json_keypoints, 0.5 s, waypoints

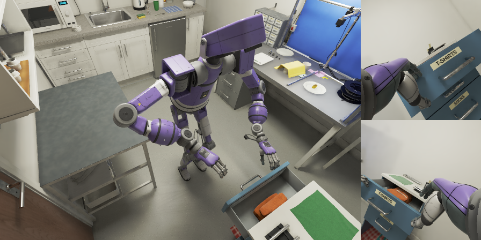R 442 -200 164, 46 27 -85, 84 17 51, 68, tips 15 5 125, 21 88 126, 4 88 125, -13 89 121. L 523 136 4, 63 -25 -74, -71 21 -67, 68, tips 15 -6 124, 21 -88 126, 4 -88 126, -13 -89 122. Base. Camera 695 -566 973, -57 34 -75, 51 86 0
{"right": {"points": [386.8, -232.3, 266.0, 404.8, -207.3, 142.0, 478.8, -192.7, 186.6], "thumb": [14.5, 5.4, 124.6], "index": [20.7, 87.9, 125.7], "middle": [3.7, 88.2, 125.5], "ring": [-12.8, 88.8, 121.3]}, "left": {"points": [447.4, 165.8, 92.6, 491.6, 145.5, -25.6, 553.8, 127.1, 33.4], "thumb": [14.9, -5.6, 124.2], "index": [21.0, -88.4, 125.6], "middle": [3.6, -88.2, 125.6], "ring": [-12.7, -89.0, 121.9]}, "base": [0.0, 0.0, 0.000]}

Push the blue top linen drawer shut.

{"right": {"points": [387.0, -232.0, 265.8, 405.0, -207.2, 141.8, 479.0, -192.6, 186.3], "thumb": [14.7, 5.1, 124.3], "index": [21.0, 88.4, 125.4], "middle": [3.7, 88.3, 125.5]}, "left": {"points": [498.7, 154.0, 87.8, 550.0, 139.3, -28.3, 610.9, 125.9, 33.5], "thumb": [14.7, -4.7, 124.5], "index": [21.3, -87.8, 125.8], "middle": [3.6, -88.3, 125.6], "ring": [-13.9, -93.8, 121.7]}, "base": [0.0, -0.1, 0.000]}
